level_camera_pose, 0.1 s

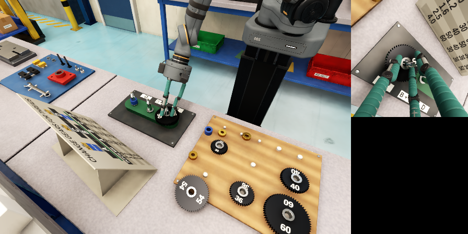R -65 537 505, -32 83 -46, -47 -56 -69, 37. Base. Camera 1436, -4 75 66, 100 5 0
R484634376468583454453444431037 B500500500

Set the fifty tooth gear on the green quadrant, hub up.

R484635376469583454453445431031
